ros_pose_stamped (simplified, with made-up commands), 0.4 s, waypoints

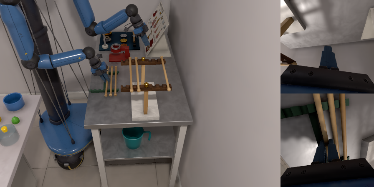R 370 56 23, 34 20 -92, 79 47 39, 11. L 542 290 215, 45 5 -89, -10 100 0, 0. Base. Camera 1102 -927 989, -33 67 -67, 89 45 1
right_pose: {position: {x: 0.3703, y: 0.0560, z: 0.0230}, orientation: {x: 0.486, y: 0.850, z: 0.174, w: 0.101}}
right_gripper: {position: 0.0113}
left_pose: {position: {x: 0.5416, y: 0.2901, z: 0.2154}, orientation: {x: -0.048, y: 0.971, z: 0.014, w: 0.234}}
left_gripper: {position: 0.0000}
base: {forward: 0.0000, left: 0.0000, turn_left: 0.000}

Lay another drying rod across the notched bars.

right_pose: {position: {x: 0.3679, y: 0.0540, z: 0.0357}, orientation: {x: 0.486, y: 0.850, z: 0.174, w: 0.101}}
right_gripper: {position: 0.0000}
left_pose: {position: {x: 0.5416, y: 0.2900, z: 0.2155}, orientation: {x: -0.048, y: 0.971, z: 0.014, w: 0.235}}
base: {forward: -0.0001, left: 0.0000, turn_left: 0.000}
